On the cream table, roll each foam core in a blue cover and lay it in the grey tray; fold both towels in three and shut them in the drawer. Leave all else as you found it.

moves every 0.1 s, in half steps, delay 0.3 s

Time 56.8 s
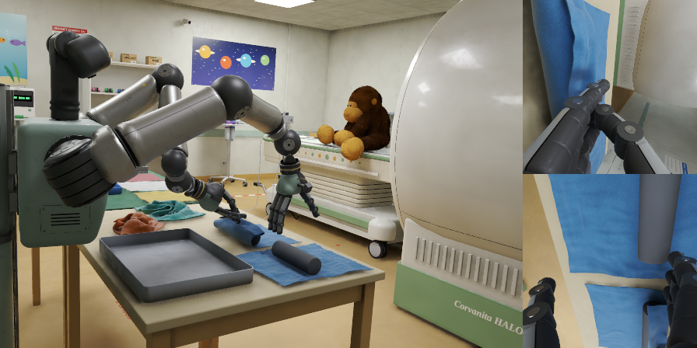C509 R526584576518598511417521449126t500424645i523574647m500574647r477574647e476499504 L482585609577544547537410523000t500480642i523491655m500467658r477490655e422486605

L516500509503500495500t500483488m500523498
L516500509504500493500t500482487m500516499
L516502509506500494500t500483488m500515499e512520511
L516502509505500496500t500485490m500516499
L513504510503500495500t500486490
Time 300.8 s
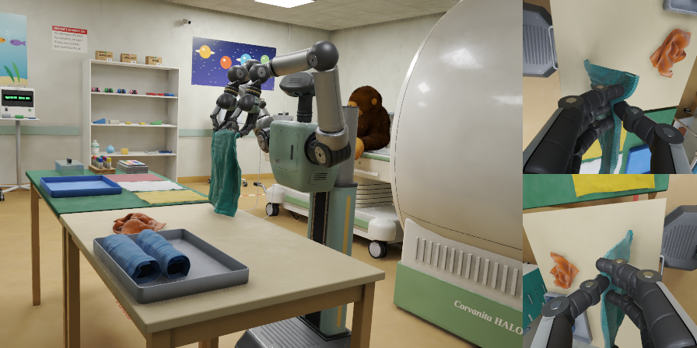C509 R454528719475595484581530551001t500490644i523494644m500509648r477501645e471469804 L477528681474595484418470451002t500514644i523506643m500494647r477501646e545459634

R462528481505502496500e488496473 L470528472503500495500
R459528479505502496500e496492470 L468528471503500495500
R462528479503502495500e490496469 L468528471503500495500
R462530479503502495500 L466530470503498495500
R459530479505502496500 L465532472503498495500
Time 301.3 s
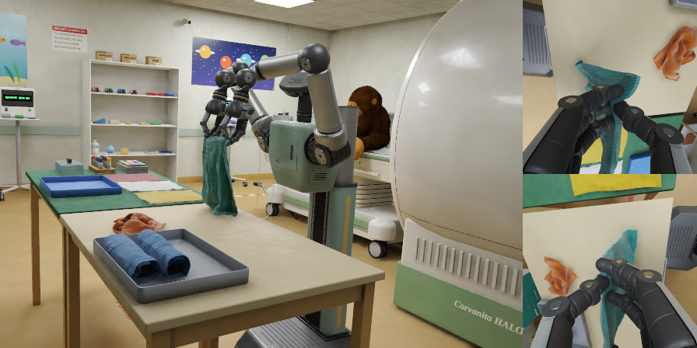C509 R445535714480597488583523551001t500490644i523494644m500509648r477501645e466469797 L468535676480597488417476450002t500514644i523506643m500494647r477501646e538462632

R456532480505502496500 L464532471503500495500
R457530478504502497500 L463532468503500495500
R457530478504502497500 L465532469503500495500
R457532478503502495500 L464532471503500495500
R457534478503500495500 L464534471503500495500
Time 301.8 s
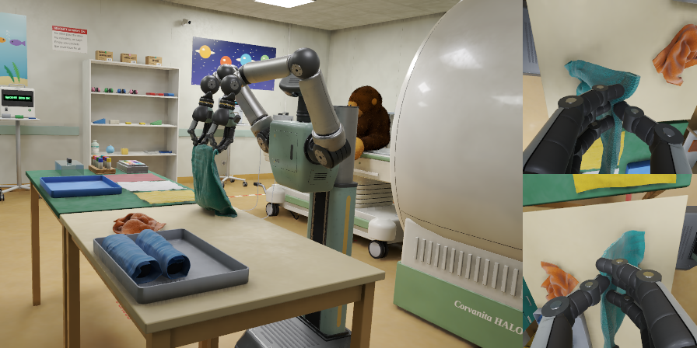C509 R435543707486599491584517552001t500491644i523494644m500509648r477501645e461470787 L458543670485598491416482449002t500513644i523506643m500494647r477501646e529466630

R457536478505500496500 L464534471503500495500
R459536479504502497500 L466534470503500495500
R462534479504502497500e481514455 L466536470503498495500
R461536480504502497500e482516454 L467536473503498495500
R459540479504502497500e473528453 L465538472502500497500
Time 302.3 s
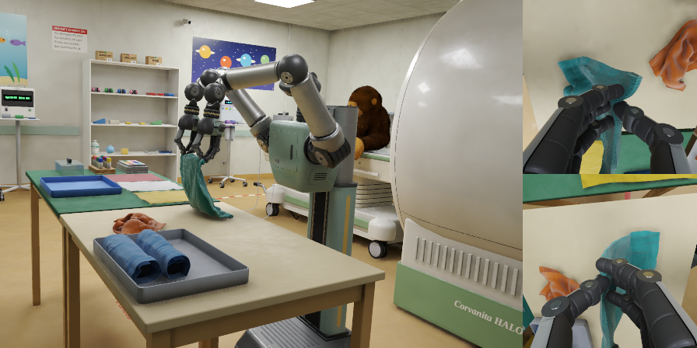C509 R423552701491599494584511553001t500491644i523494644m500509648r477501645e454473776 L446552663490599494415488449002t500513644i523506643m500493647r477501646e520472630

R459540479503502495500 L465540472502500497500
R461540480503502495500 L465540472501500494500
R462540481504502497500 L467540473501500494500
R462542481504500497500 L469542474502500497500
R462540481504500497500 L469540474502500497500
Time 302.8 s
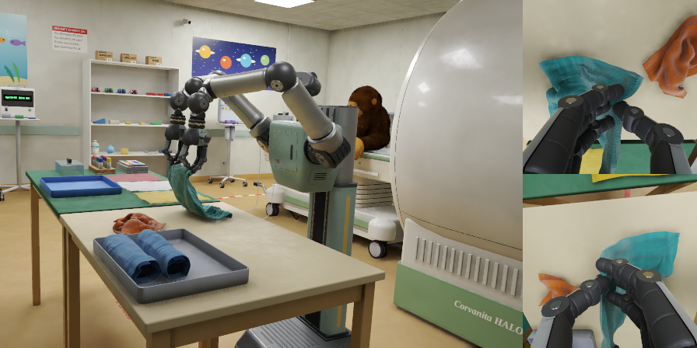C509 R413561694495600496585506553001t500491644i523494644m500509648r477501645e448479765 L436561656494600497415493448002t500513644i523506643m500493647r477501646e511478631

R464538482504502497500 L471538475502500497500
R468538484 L474538476502500497500
R471536486501502498500 L475536479
R472534489 L477534480
R474532490 L478532481500500500500
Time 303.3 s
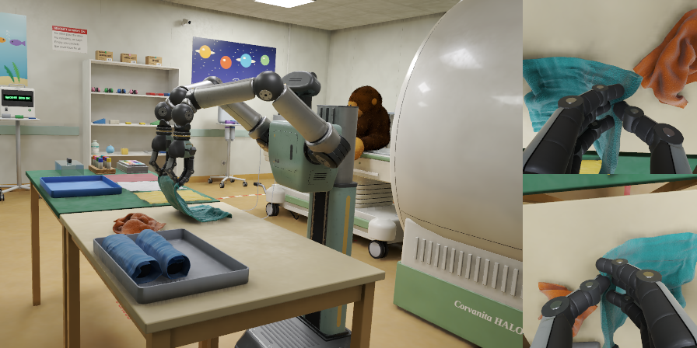C509 R403572688499600499585501553001t500491644i523494644m500510648r477501645e445486752 L426572650499600499415499448002t500513644i523506643m500493647r477501646e502486634

R474532490 L480532482
R476532489 L482530483
R478530490 L485530482
R481528494 L485528485
R488518498 L494518490
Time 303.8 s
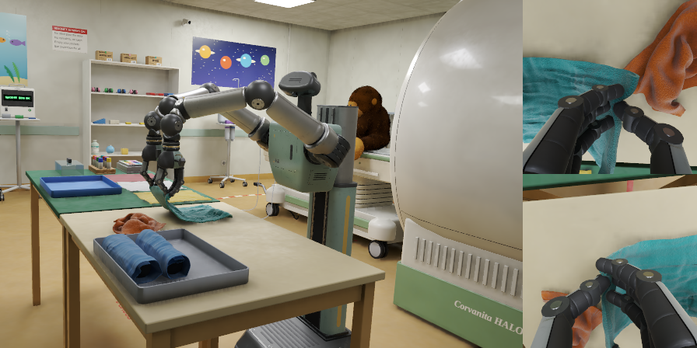C509 R396581684501600500585500552001t500491644i523494644m500510648r477501645e442494744 L419581646500600500415500448002t500513643i523506643m500493647r477501646e495494636

hold
hold
hold
hold
R490500501 L493500492
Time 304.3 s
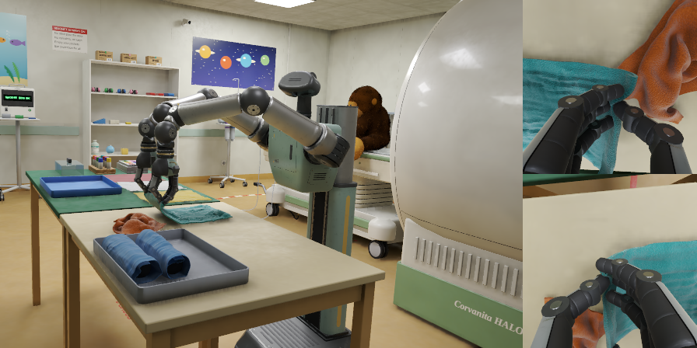C509 R392586681501600500585500552001t500491644i523494644m500510648r477501645e441498739 L415586643500600500415500448002t500513643i523506643m500493647r477501646e492498637

R482498499502502501500e499524477 L484498491500502500500
R479496500502504501500e498530474 L481498489
R479498500502506501500e501528473 L481496489498502499500
R481498501 L481496489498504499500
R481496501500504500500 L483496490500504500500
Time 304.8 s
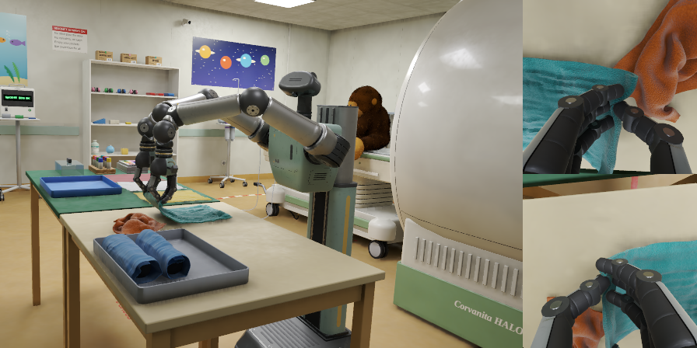C509 R390586681500600500585500552001t500491644i523494644m500510648r477501645e441500738 L413586643500600500414500449002t500513643i523506643m500493647r477501646e491499639

R479496500 L483496490
R482496499502504501500 L483496490500502500500
R490498501 L490496492
R496500503501502503500
hold
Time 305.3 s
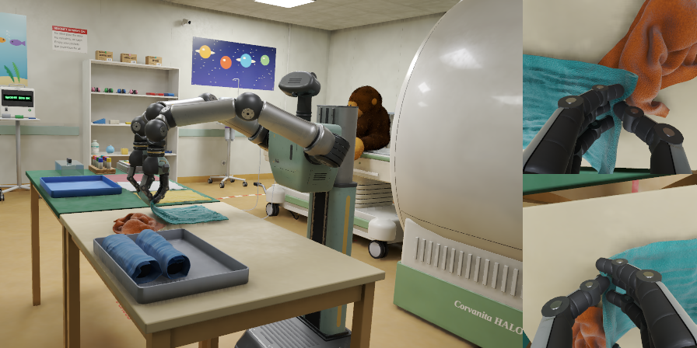C509 R385585679501600499587500550001t500491644i523494644m500510648r477501645e442504732 L407585641500600500413500451002t500513643i523506643m500493647r477501646e486504646

R501498507 L505500498
hold
hold
hold
R510504510 L518504501499500502500
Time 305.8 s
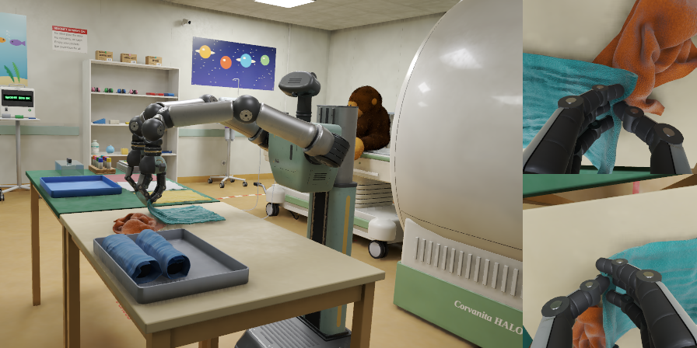C509 R384584679500600500587500549001t500491644i523494644m500510648r477501645e443505730 L405584640500600500413500451002t500513643i523506643m500493647r477501646e485505649

R520506513498500503500 L529506505498500503500
R526504515499498506500 L535504508498498503500
R527504517499498506500 L535504511497498505500
R525504516497500505500 L535506511495498504500e519492458
R525506516496500507500 L535506511495498504500e521494459
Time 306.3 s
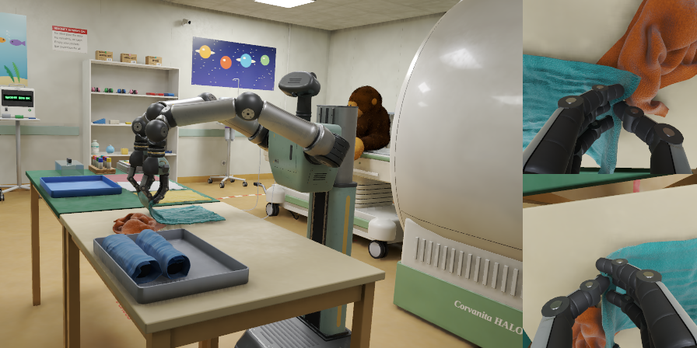C509 R386585680499600499587501549001t500491644i523494644m500510648r477501645e441503734 L408585641498600499413498451002t500513644i523506643m500493647r477501646e487503644

R527508517496498507500 L535506511497498505500
R529506518496498507500 L536506513496498507500
R529506518498500508500 L536506513496498507500
R527508517498500508500 L536510513497498505500
R525512516496500507500 L534512512497498505500
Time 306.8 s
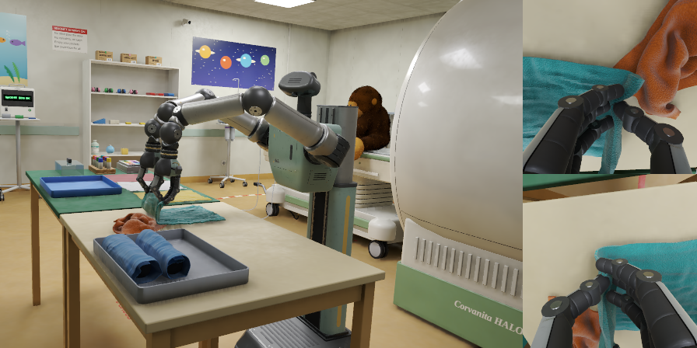C509 R394587683494600495585508551001t500491644i523494644m500510648r477501645e437499748 L416587645493600496414492449002t500513644i523506643m500493647r477501646e494498633

R523514515497500505500 L531514510495498504500
R523516517497500505500 L529516509495500504500
R521518516496500507500 L526520510497500505500
R521520516496502507500 L526522510496500507500
R520520513497502505500 L526522507496500507500
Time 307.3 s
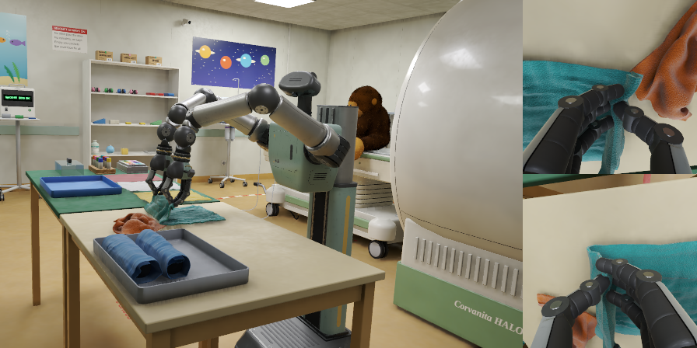C509 R401590686488599492584514552001t500491644i523494644m500510648r477501645e436498758 L424590649488599492416486448002t500513644i523506643m500493647r477501646e499496625

R518522512497502505500 L524522506495500504500
R514522512499502506500 L519520506496500503500
R512520511500500504500 L518520505
R510520510498500503500 L516520504499500502500
R509520509 L514520503499500502500
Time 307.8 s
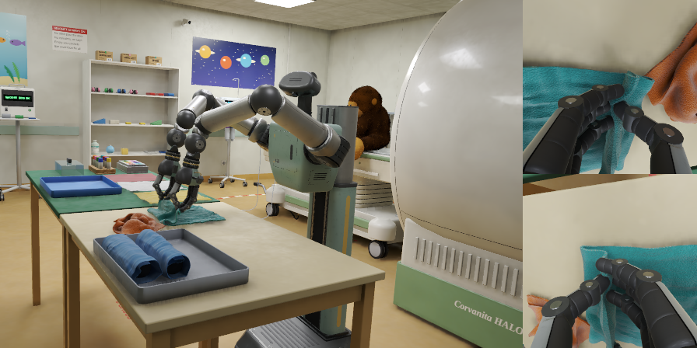C509 R407595689483598489584520551001t500491644i523494644m500509648r477501645e434499764 L429595651482598489417479449002t500513644i523506643m500494647r477501646e501497622

R508520511499502502500 L512520502498500503500
R507520508501502503500 L512520502
R505518507500502504500 L511518501
R502512505 L509512500e496502503
hold
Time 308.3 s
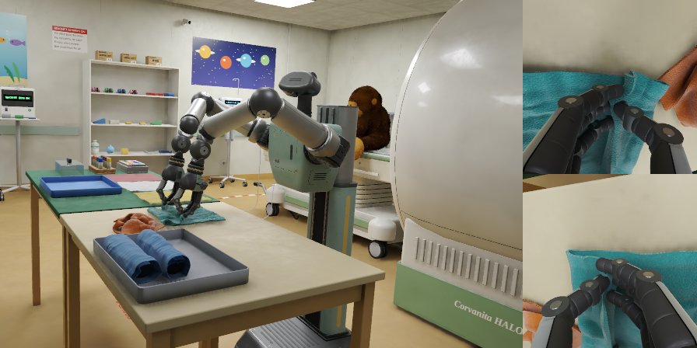C509 R409601691481597488583523551001t500491644i523494644m500509648r477501645e433502767 L432601653480597488417476449002t500514644i523506643m500494647r477501646e500499620

R500502504500500500500
hold
hold
R500504504505502496500 L505504498502502497500
R500506504508502490500 L509506500505502491500
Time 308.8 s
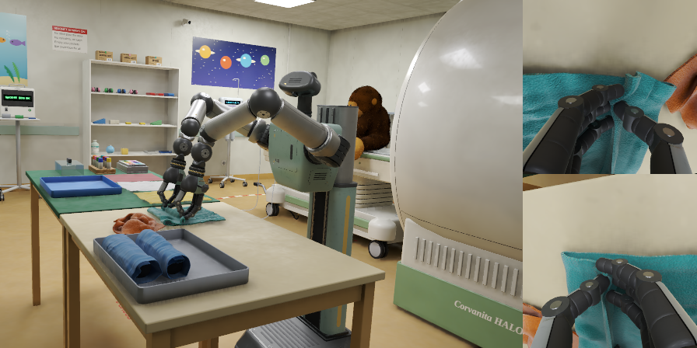C509 R410603691480597487583524551001t500491644i523494644m500509648r477501645e432503767 L433602654480597488417476449002t500513644i523506643m500494647r477501646e500499621

R501508503509500489500 L511506501507500488500
R501508503508500490500 L509506500507500488500
R501506503506502494500 L507504499505500491500
hold
hold
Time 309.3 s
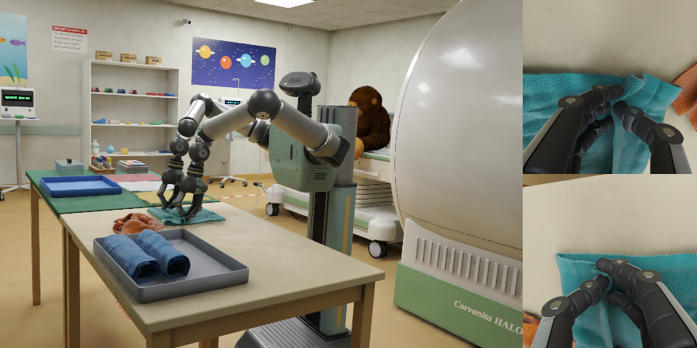C509 R410604691486599491584516552001t500491644i523494644m500509648r477501645e432504765 L433603654485599492416483449002t500513644i523506643m500494647r477501646e499500621

R500502504500500500500
Rt500512494
R502502505t500505497i500507501m500495497r500503500 L507502499t500495497i500493502m500503497r500498499
R504502505503502499500t500492500i500518503m500507499r500515502 L509502500499500497500t500506500i500481503m500490499r500486500
R506502506t500483501i500530503m500513499r500522502 L510502499500500496500t500513501i500470503m500487499r500481500
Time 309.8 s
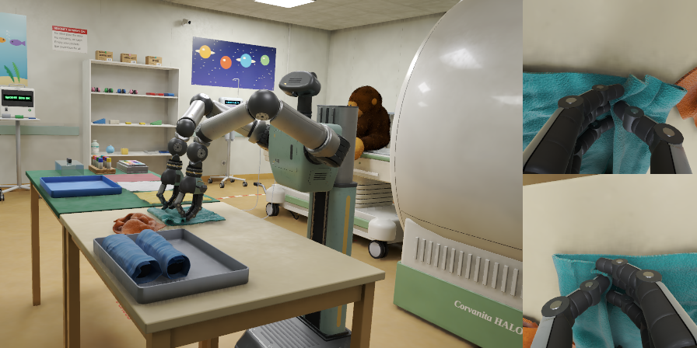C509 R410604691488599492584514552001t500491644i523494644m500509648r477501645e432504763 L434603654488599493416486448002t500513644i523506643m500493647r477501646e499501621

R506502506502500497500t500481501i500527502m500515499r500520501 L509500500502500497500t500515502m500483500r500476501
R505500503t500485501m500513499r500514500 L507500504i500483501m500486501r500483501
R505498503501500498500t500493500m500507500r500507500 L507500504501500498500t500506501i500492500m500492500
R507500504501500498500 L507500504501500498500t500502500
R507500504501500498500r500501500 L507498504502500497500r500499500
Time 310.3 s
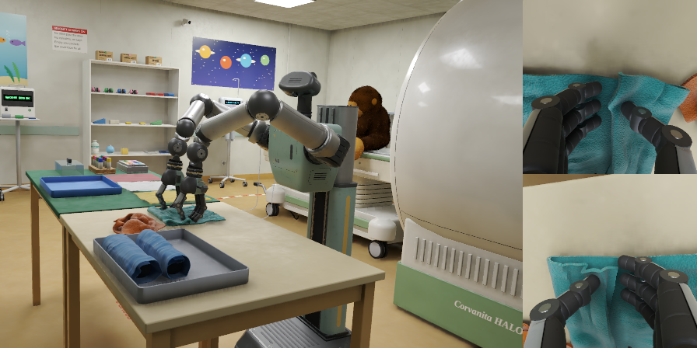C509 R411604692490599494585512552028t500476645i523521646m500522647r477522647e432504763 L435604655490599494415488448027t500524644i523479647m500479646r477480646e499501621

R508498502501500498500 L507498504
R506498501502500497500 L507500504501500498500
R505498503 L507500504501500498500
R507500504503500499500 L506498501
R507498504503500499500 L505498503503500499500
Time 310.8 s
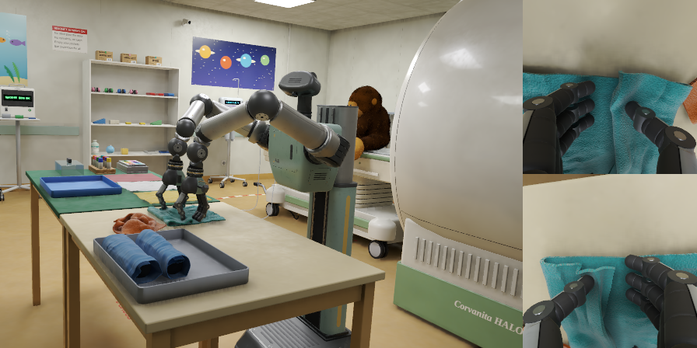C509 R412604693492600495585510552037t500472645i523526646m500526647r477526647e432504764 L436604656492600495415491448036t500528645i523474647m500474646r477474647e499501621

R505498503501500498500 L507498504504500497500
hold
hold
hold
hold
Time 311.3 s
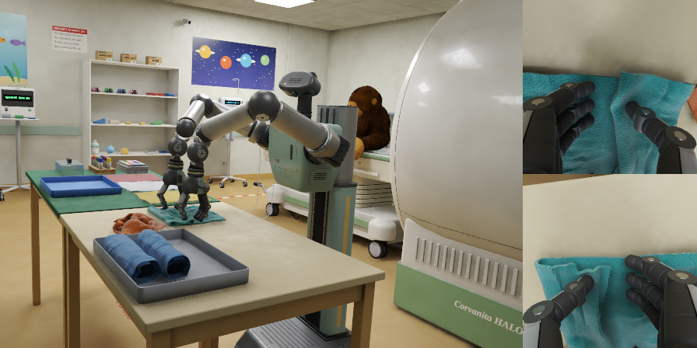C509 R413604693494600496585507552037t500472645i523526646m500526647r477526647e432504763 L438604656494600497415493448036t500528645i523474647m500474646r477474647e499502620

R504486500501500498500 L502486501
R506474501502500497500 L504474500501500498500
R507468504502500497500 L506470501502500497500
R508470507502500497500 L510472503503500495500
R516472511502500497500 L519472506
R527472517504500497500 L529472509502500497500
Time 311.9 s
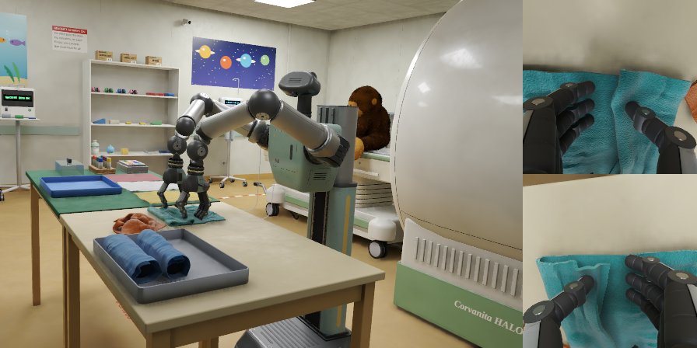C509 R414602694495600497585506552037t500472645i523526646m500526647r477526647e432503763 L438601656495600497415494448036t500528645i523474647m500474646r477474647e500500620

R538472526504500497500 L542472512502500497500
R547476531502500497500 L551476515502500497500
R549484532e507488529 L552486518e519486490
R543492529501500498500e505490524 L547494519501500498500
R540500527 L545500518
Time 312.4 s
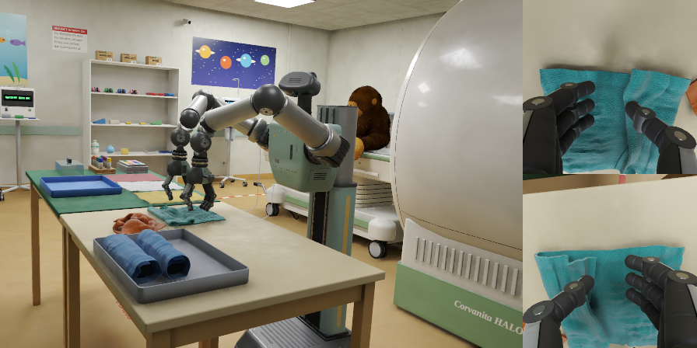C509 R419595697498600499585502552037t500472645i523526646m500526647r477526647e434499767 L444594658498600499415498448036t500528645i523474647m500474646r477474647e503496618

R536504525 L541502516
R537510523 L541508516
R534512521 L539512517
R522508514 L525510509
R509502505 L510502503
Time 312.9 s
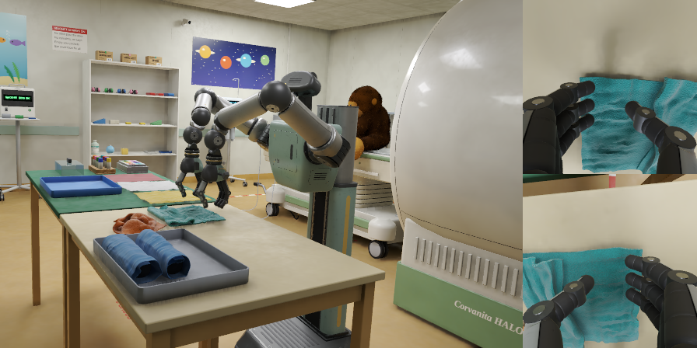C509 R431593705500600500585501552037t500472645i523526646m500526647r477526647e435497775 L457593663500600500415500448036t500528645i523474647m500474646r477474647e508494615

hold
hold
hold
Le504482514
Le508462527
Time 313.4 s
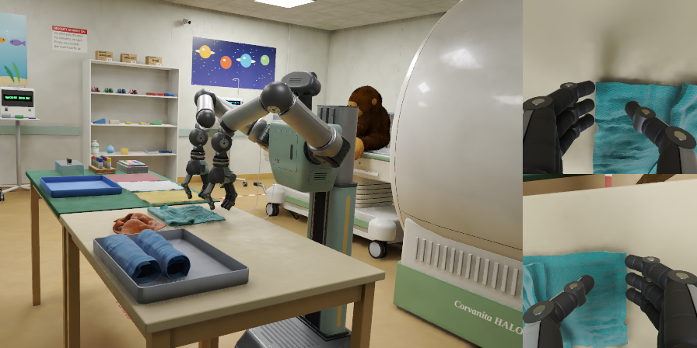C509 R435595708500600500585500552037t500472645i523526646m500526647r477526647e435498777 L462595665500600500415500448036t500528645i523474647m500474646r477474647e509495614

L502498501e509456533
Le509460533
R490496492501500498500t500503500i500497500m500496500r500496500 L489496496501500498500t500497500i500503500m500503500r500503500e504472530
R469492478t500501500i500499500m500499500r500499500 L464492487t500498500i500501500m500501500r500501500e490492522
R453490469502500497500t500506499i500497500m500496499r500497499 L446490481504500497500t500493498i500503499m500503499r500503499e481504517
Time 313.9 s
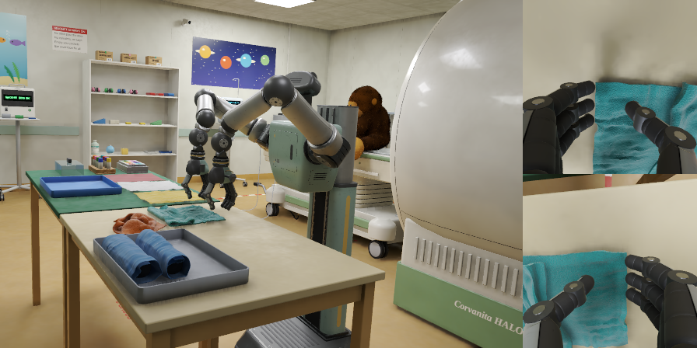C509 R435595708500600500585500552037t500472645i523526646m500526647r477526647e435498777 L462595665500600500415500448036t500528645i523474647m500474646r477474647e510488618

R448490466502500497500t500502500m500497500r500498500 L441492479t500498500i500502500m500502500r500502500
R451492468502500497500t500502500i500499500m500498500 L443492480502500497500t500497500m500501500r500502500
R455494470502500497500t500507498i500496499m500495499r500495499 L446494481502500497500t500493498i500504499m500504499r500504499
R453496469504500497500t500500501i500500501m500499500r500500501 L443496482502500497500t500500501i500501500m500501500r500501500
R450498467504500497500t500505499i500497499m500497499r500498499 L441498479502500497500t500497500i500502500m500502500r500502500
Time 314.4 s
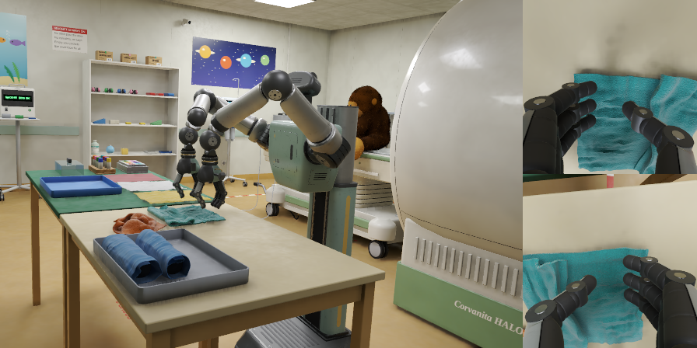C509 R426593702503600501585497552030t500475644i523524646m500523646r477523646e434498771 L451593661502600501415502448029t500523644i523477646m500477646r477477646e508485624

R447502464502500497500t500498501i500500501m500502500r500501500e506508437 L437500478502500497500t500503501i500499501m500499501r500499501
R444504462502500497500e509512430 L433504476502500497500
R447504464502500497500m500502501 L435506477502500497500
R450506467502500497500 L438506479504500497500
R457508471502500497500 L448506482504500497500
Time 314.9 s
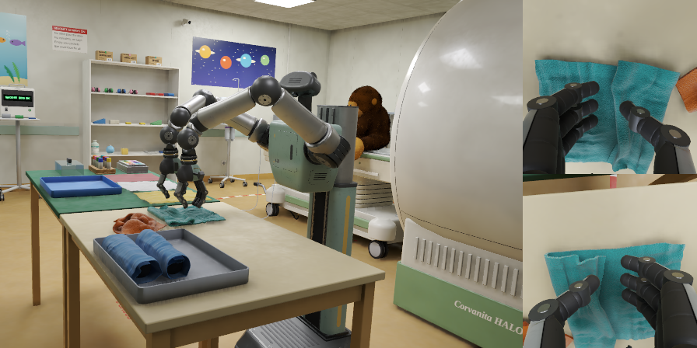C509 R412593693507600504585492552024t500479644i523521646m500520646r477521646e435500757 L434592656506600504415507448025t500521644i523479646m500478646r477479646e499490632

R467510477 L460508485501500498500
R479512484501500498500 L474512490501500498500
R485514489501500498500 L482514492501500498500
R490518492 L486518492
R493522496503500499500 L491522495500500500500
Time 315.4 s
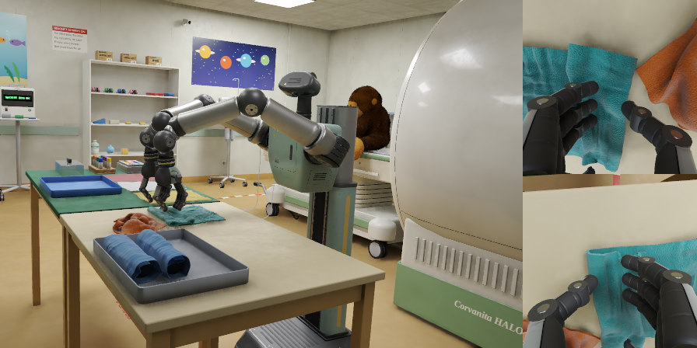C509 R398595685510599506585488552028t500477645i523522647m500522647r477522646e438506738 L418595651510599506415512448027t500523644i523478647m500478647r477478647e489500643

R497518498 L497516498
R501508498500500500500 L501506498500500500500
hold
hold
hold
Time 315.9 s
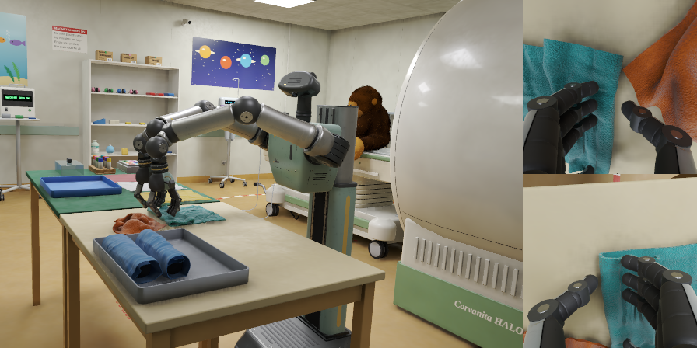C509 R394600683512599508584486552028t500477645i523522647m500522647r477522646e439511730 L414600649512599507415514448027t500523644i523478647m500478647r477478647e485506646

R503506502 L505508503
R506514501 L509514505
R506516501 L510516503
R505512503 L508512502
R505510503 L505510503
